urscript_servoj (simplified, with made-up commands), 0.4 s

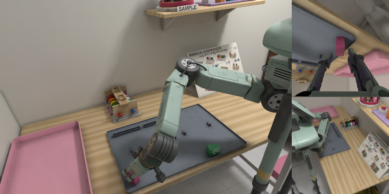R joints -48 106 -102 95 -106 93 -62, 318 593 75, 52 24 -82, -42 91 0, 45. Torso joints 619. Base. Camera -145 722 668, 79 -35 -51, -44 -89 -7
servoj([-0.8310, 1.8536, -1.7880, 1.6641, -1.8491, 1.6176, -1.0864])
rq_move(160)
set_torso([0.619])
set_base([0.000, 0.000, 0.0000])

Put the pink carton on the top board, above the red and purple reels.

servoj([-0.8381, 1.8155, -1.8233, 1.6635, -1.8822, 1.5899, -1.0539])
set_base([0.000, 0.000, 0.0002])
